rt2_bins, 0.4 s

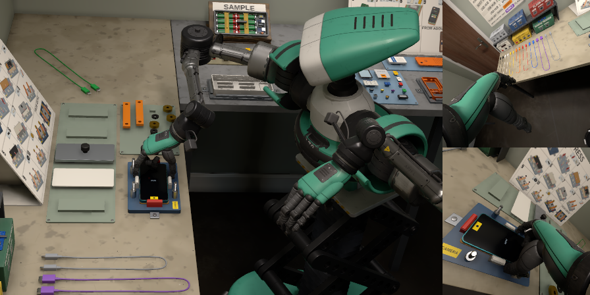R 504 -186 24, 0 -3 -100, 89 -46 1, 55, tips 14 0 124, 21 96 125, 6 44 74, -11 45 114, -21 39 59. L 399 327 258, 0 -1 -100, -100 1 0, 96, tips 15 12 123, 21 -106 124, 4 -106 125, -13 -107 122, -28 -104 102. Base. Camera 1198 1230 1247, -44 -69 -58, -88 47 10

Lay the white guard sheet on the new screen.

0 128 128 155 128 128 128 110 128 128 128 128 128 128 128 128 128 128 128 128 128 128 128 128 128 128 128 128 128 0 128 128 128 128 128 128 128 128 128 128 128 128 128 128 128 128 128 128
